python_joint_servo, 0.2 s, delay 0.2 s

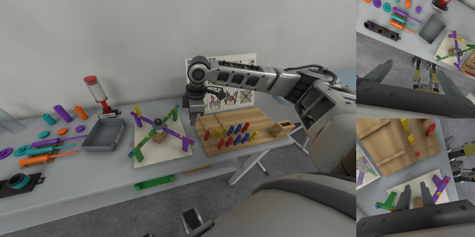R joints 76 56 -76 114 83 -94 -12, 404 -226 125, 1 0 -100, -93 36 0, 24. L joints 142 37 -116 79 -52 106 -142, 437 230 425, 0 0 -100, 0 -100 0, 110. Torso joints 380. Base. Head -24 45. Camera 114 -33 476, 65 -29 -71, -41 -91 0
right.servo_j([1.318, 0.970, -1.332, 1.985, 1.450, -1.647, -0.212])
right.gripper.move(0.024)
left.servo_j([2.475, 0.640, -2.028, 1.376, -0.911, 1.842, -2.481])
left.gripper.move(0.110)
torso.move(0.380)
base.move(0.000, 0.000, 0.000)
head.move(-0.419, 0.784)

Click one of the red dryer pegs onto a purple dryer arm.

right.servo_j([1.232, 1.223, -1.353, 2.124, 1.421, -1.544, -0.489])
left.servo_j([2.475, 0.639, -2.028, 1.375, -0.911, 1.842, -2.482])
